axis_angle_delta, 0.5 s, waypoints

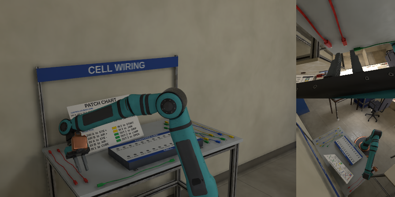R 484 424 58, -67 3 -74, -4 -100 0, 23. Camera -681 878 694, 79 -57 -24, -59 -81 -2

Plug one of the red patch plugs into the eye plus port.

position: -0.8 0.0 -4.1; rotation: 0.08 1.00 0.00 7.6; gripper: 2.4
